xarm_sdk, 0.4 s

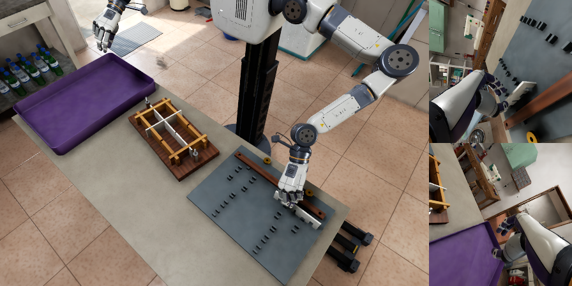R 485 -365 286, 45 -15 -88, 79 53 31, 37, tips 15 21 124, 24 72 125, 6 73 125, -10 40 66, -21 39 60. L 458 532 85, 2 46 -89, -100 3 0, 19, tips 15 -30 124, 24 -64 125, 7 -64 125, -10 -40 66, -21 -39 59. Base. Camera 907 588 905, -44 -40 -80, -66 75 -1
right.set_servo_cartesian([484.9, -365.1, 286.2, 160.6, 20.8, 116.6])
right.set_gripper_position(327)
right.move_thumb(14.7, 20.9, 124.2)
right.move_index(23.7, 72.5, 125.2)
right.move_middle(6.0, 73.2, 125.0)
right.move_ring(-9.9, 40.1, 66.1)
right.move_little(-21.4, 39.4, 59.6)
left.set_servo_cartesian([457.9, 532.2, 85.0, -179.7, 27.7, -91.4])
left.set_gripper_position(169)
left.move_thumb(15.1, -29.6, 124.1)
left.move_index(23.6, -63.7, 125.1)
left.move_middle(6.5, -63.8, 125.4)
left.move_ring(-10.3, -40.4, 66.0)
left.move_little(-21.4, -39.1, 59.2)
base.move(0.0, 0.0, 0.0)

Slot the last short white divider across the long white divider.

right.set_servo_cartesian([484.8, -365.1, 286.3, 160.6, 20.8, 116.6])
right.set_gripper_position(331)
right.move_thumb(14.5, 20.7, 124.3)
right.move_index(23.6, 72.6, 125.2)
right.move_middle(6.0, 72.5, 125.2)
right.move_ring(-9.9, 40.2, 66.4)
right.move_little(-20.8, 39.4, 58.9)
left.set_servo_cartesian([458.5, 531.2, 71.9, -179.7, 27.7, -91.5])
left.set_gripper_position(167)
left.move_thumb(15.1, -29.8, 124.1)
left.move_index(23.6, -63.6, 125.1)
left.move_ring(-10.3, -40.4, 66.2)
left.move_little(-21.2, -39.1, 59.3)
